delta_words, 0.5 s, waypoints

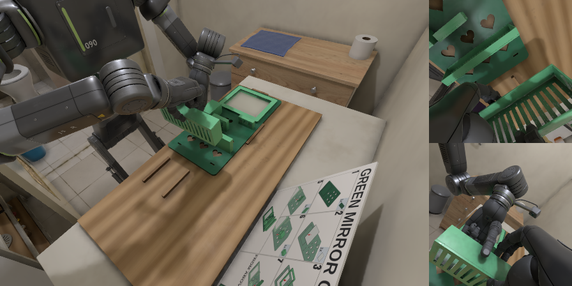R -90 359 444, 11 97 22, 56 -25 79, 32, tips 15 21 124, 23 69 126, 6 68 126, -10 41 56, -22 41 51. L -112 398 475, -55 14 -82, -7 -99 -11, 82, tips 15 3 124, 24 -95 126, 6 -95 125, -10 -42 56, -22 -41 52. Base. Camera 1440, -4 74 67, 100 6 0

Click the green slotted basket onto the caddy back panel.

R right 0 close 15t503531490i498485496m499484494r499502499l500500500 L right 11 up 2 away 16 tipaway 0 open 13t500506500i500493500m500493500r500502509l501502507
